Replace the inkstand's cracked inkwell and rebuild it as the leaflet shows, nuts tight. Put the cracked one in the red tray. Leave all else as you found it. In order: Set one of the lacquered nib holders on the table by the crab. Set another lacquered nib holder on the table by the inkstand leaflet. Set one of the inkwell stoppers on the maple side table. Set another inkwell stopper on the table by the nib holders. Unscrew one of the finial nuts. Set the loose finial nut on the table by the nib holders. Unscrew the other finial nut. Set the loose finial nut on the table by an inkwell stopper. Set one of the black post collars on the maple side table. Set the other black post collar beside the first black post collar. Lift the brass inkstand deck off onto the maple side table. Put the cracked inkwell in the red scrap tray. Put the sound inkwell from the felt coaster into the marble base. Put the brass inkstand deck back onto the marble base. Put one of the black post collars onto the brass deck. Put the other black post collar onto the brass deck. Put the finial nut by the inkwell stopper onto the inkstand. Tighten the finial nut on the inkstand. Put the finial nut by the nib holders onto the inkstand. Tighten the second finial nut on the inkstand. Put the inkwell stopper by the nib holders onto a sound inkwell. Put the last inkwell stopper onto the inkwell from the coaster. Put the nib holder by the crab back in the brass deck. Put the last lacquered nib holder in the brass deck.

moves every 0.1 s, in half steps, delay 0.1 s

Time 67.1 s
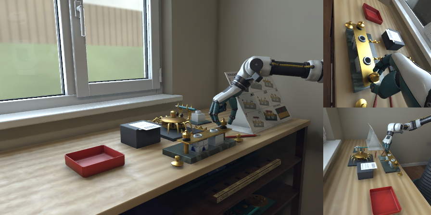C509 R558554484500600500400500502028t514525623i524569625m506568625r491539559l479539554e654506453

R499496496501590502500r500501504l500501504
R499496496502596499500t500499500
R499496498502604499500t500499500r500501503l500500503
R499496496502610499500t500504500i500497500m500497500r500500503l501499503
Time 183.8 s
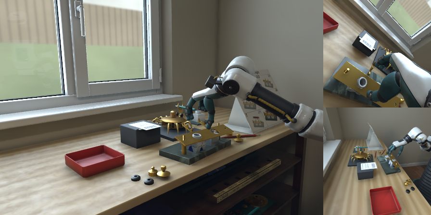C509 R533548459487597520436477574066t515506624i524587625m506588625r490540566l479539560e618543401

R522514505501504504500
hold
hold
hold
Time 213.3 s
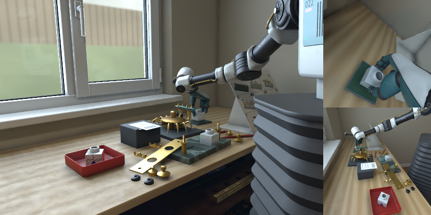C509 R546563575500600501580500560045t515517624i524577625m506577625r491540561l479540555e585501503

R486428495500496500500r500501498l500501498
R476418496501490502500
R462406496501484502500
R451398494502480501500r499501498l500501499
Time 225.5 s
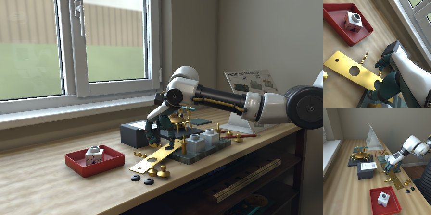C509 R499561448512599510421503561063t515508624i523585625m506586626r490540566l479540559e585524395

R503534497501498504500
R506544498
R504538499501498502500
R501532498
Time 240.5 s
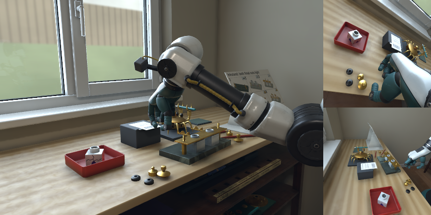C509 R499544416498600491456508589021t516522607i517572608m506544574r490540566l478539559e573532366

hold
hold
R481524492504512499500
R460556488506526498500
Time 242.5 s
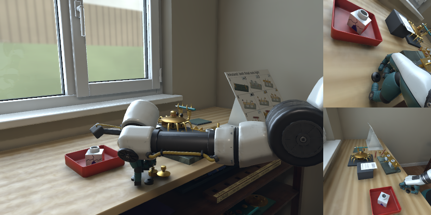C509 R483578413500600500490500599021t516522607i517572607m506544574r490540566l478539559e558527352

Rt501505500i501495501
hold
hold
Ri500495500
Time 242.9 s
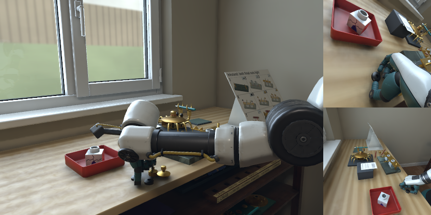C509 R483578413500600500490500599015t517526607i518568608m506544574r490540566l478539559e558527352

Rt500501500i500495500
R503500495t500502500i500495500
Rt500499500i500499500
Rt500501499i500498499m500500499r500500499l500500499
R503498495t500503498i501497498m500500497r500500497l501500497
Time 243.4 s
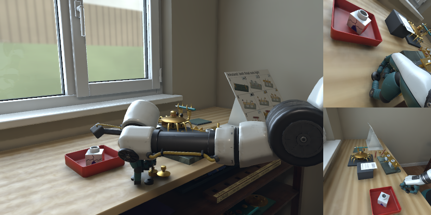C509 R483578413500600500490500599012t517527606i518564607m506543574r490540566l478539559e558527352

R501484496
R501466498t500504499i500495499m500500497r500500497l501501497
R504440501500498500500t500502499i500496499m500500497r500500497
R512422507t500501500i500497500m500500497r500500497l500500498
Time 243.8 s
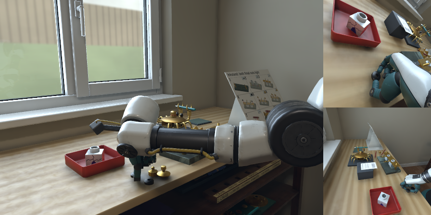C509 R483574413500600500490500599010t517529606i518564607m506544570r490540562l479540556e558527352

R530418527500496500500m500500497r500501498l500500498
R548422548500494500500
R567438565500494500500r499501500l500501500
R574450572500494500500
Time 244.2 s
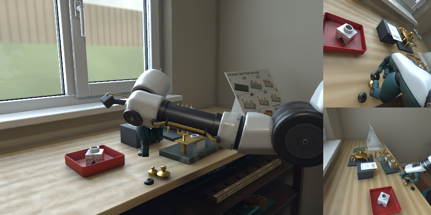C509 R490560420500600500487500599010t518529607i518564608m506544567r491541560l479540554e562528356

R578462577499494498500m500500501l500500501
R578468577499494498500
R578470579502494499500
R580474576500494500500
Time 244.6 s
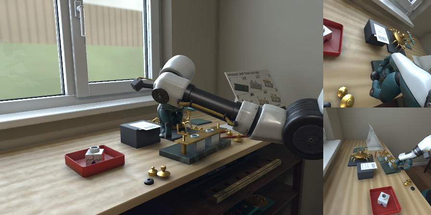C509 R505553435500600500483500598010t518529607i518564608m506544567r490541560l478540555e573530369

R580474578500494500500
R580476578500494500500
R578478579
R580480578500496500500
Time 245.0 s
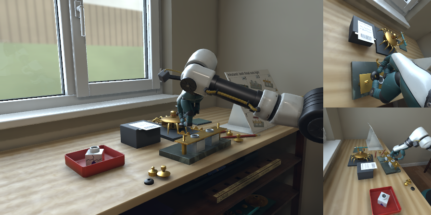C509 R521549451500600500478500598010t518529607i518564608m506544568r490541560l478540555e589527385

R581480580500494500500
R582482578500494500500
R580486578500494500500
R580490578500494500500
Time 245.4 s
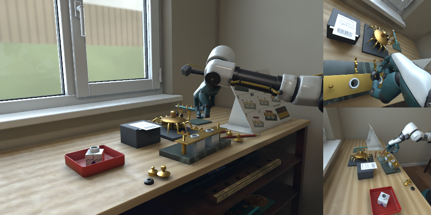C509 R538546469500600500474500597010t518529607i518564608m506544568r490541560l478540555e612513402

R580498578500494500500
R574506572502494501500
R555528552i501497498
R532544529500496500500t500502499i501496498m500501499r500501499l500500499
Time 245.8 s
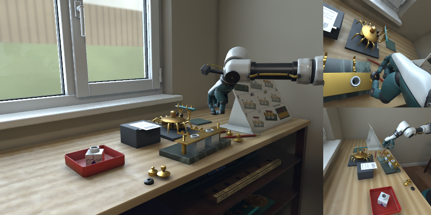C509 R551547483500600500471500596010t518529607i518564608m506544568r490541560l478540555e623502408

R513536509500498500500m500501498r500501498
R502512501l500501498
Ri500497499
Rt500501499i500498499l501500500
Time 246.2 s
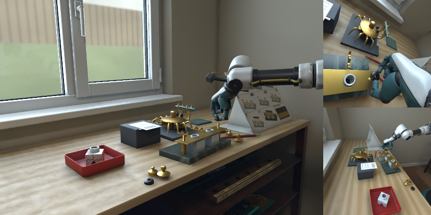C509 R554553485500600500470500595010t518528607i518564608m506545566r490542558l478541553e623503408

Rm500499501r500500501l501499501
R501498498498500501500m500499502
R502498499496500499500r500500502l500500501
R504500499493500498500
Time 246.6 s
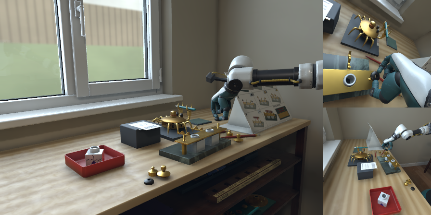C509 R554554485500600499470501595010t518529607i518564608m506544567r490542559l479540554e623503408

R504500499491500496500
R503502497491500496500
R501500498491500498500
R501502498491500498500
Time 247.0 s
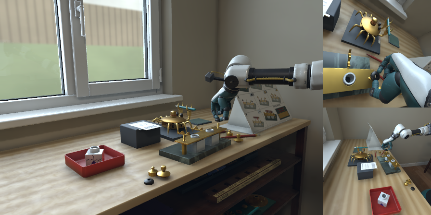C509 R554554486502600493470507595010t518529607i518564608m506544568r490542560l478540554e620504407

R503504497
R501508498496500499500
R503510497
R501508498
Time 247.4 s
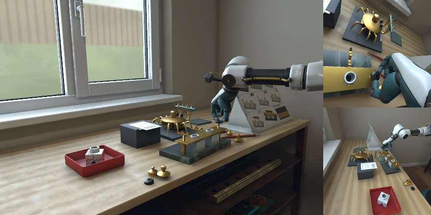C509 R555556486503599489470512595010t518529607i518564608m506544568r490542560l478540554e617505407

R501508498
R501508498
R501508496
R501508496
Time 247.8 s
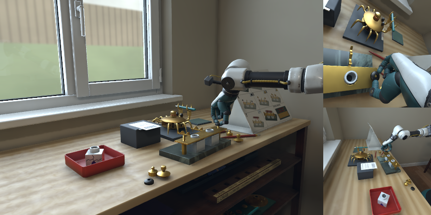C509 R555559486503599489470512595010t518528607i518564607m506544568r490542560l478540554e615507406

R501510498
R501508498
R501504498
hold
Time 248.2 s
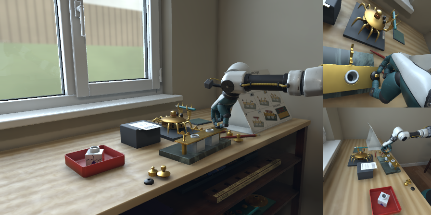C509 R555561485503599489470512595010t518529607i518564607m506544568r490542560l478540554e614508406

hold
hold
Rt500500499i500499500
Rt500498500i500502500
Rt500496501i500504500
